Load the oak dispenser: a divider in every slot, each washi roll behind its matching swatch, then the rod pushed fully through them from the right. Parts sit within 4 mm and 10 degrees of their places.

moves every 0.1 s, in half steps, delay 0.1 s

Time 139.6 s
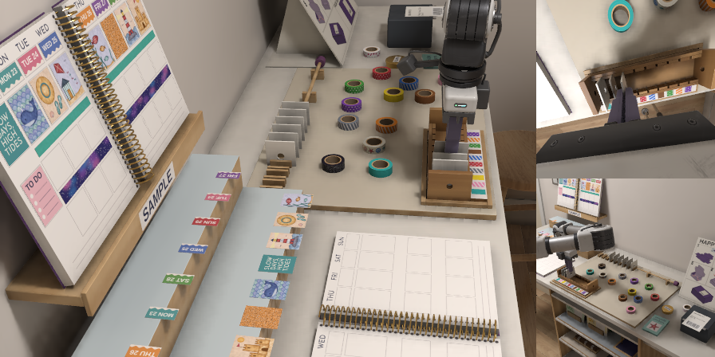C532 R560643492499600506521494597003e601565568

R499500498
hold
R499500498498500501500
R500506500494500501500
R500512500491500500500
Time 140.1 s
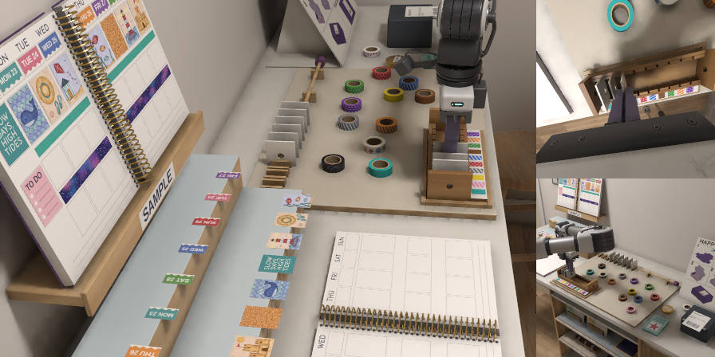C532 R560643493500600505522495597003e601565568

R500512500
R500510500498500501510
hold
hold
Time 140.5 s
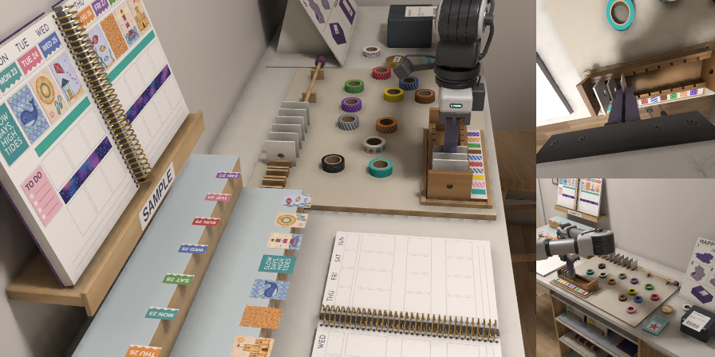C532 R560645493500600501522499598003e604568569

hold
hold
hold
hold
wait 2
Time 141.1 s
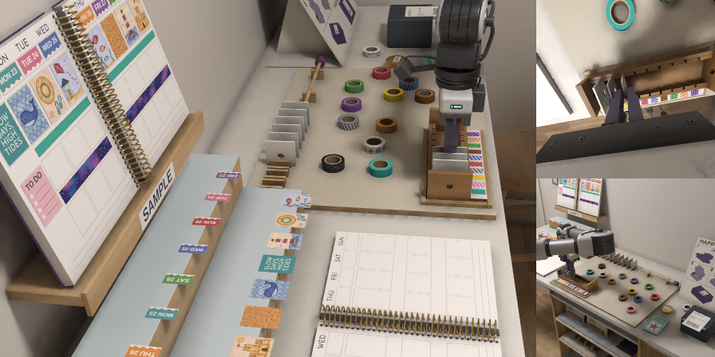C532 R560645493499600501522499598013e604568570

hold
hold
hold
R488484504e499500498
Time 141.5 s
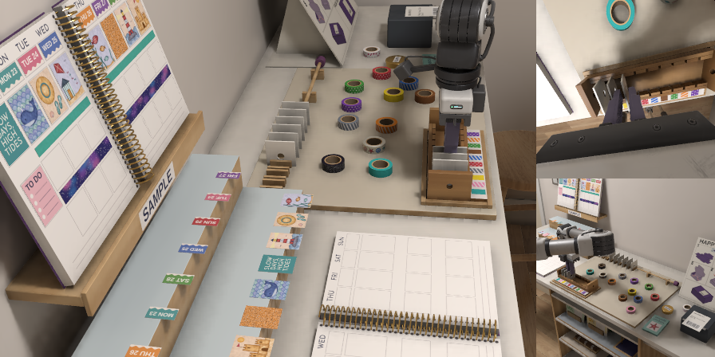C532 R560645493499600501522499598013e604568570

R471470508
R437468517
R405476524500500500503
R382486534
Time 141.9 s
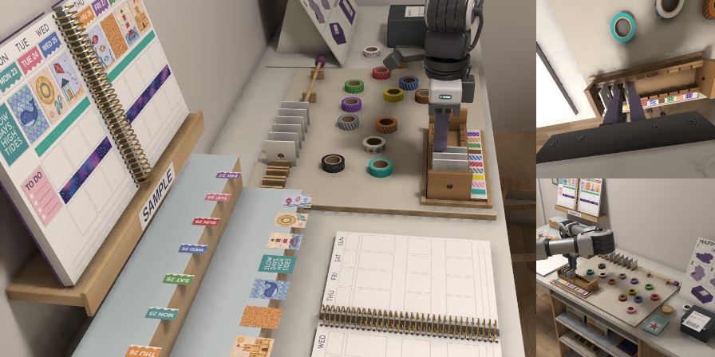C532 R554641495499600501522499598013e603566569

R376496539
R373502541
R373504541500502500500
R373504541
